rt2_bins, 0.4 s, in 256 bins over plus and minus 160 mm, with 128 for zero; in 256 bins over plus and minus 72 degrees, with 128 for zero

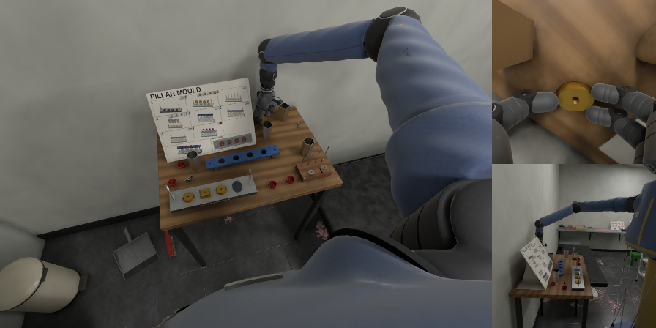R 884 -450 9, 1 0 -100, -51 86 -1, 36, tips 0 -30 159, 15 29 160, -15 26 160. Head -22 53. Camera 126 -36 783, 55 -22 -81, -38 -92 0

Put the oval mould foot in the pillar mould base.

0 126 117 161 128 128 128 220 128 126 129 128 130 129 128 130 129 128 128
